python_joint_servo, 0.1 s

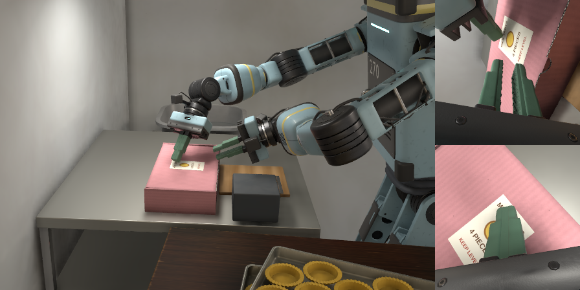R joints 73 -5 -64 39 73 -49 -31, 629 99 84, 31 59 -75, 88 -47 0, 0. L joints 72 33 -98 113 -7 -80 7, 515 110 107, 91 -1 -41, -41 2 -91, 12. Torso joints 513. Base. Camera 494 1331 580, 2 -94 -35, -100 -3 3
right.servo_j([1.281, -0.083, -1.123, 0.681, 1.281, -0.851, -0.542])
right.gripper.move(0.000)
left.servo_j([1.252, 0.573, -1.716, 1.964, -0.129, -1.392, 0.129])
left.gripper.move(0.012)
torso.move(0.513)
base.move(0.000, 0.000, 0.000)

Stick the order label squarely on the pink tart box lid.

right.servo_j([1.291, -0.115, -1.106, 0.605, 1.302, -0.844, -0.599])
left.servo_j([1.262, 0.594, -1.719, 2.016, -0.122, -1.421, 0.125])
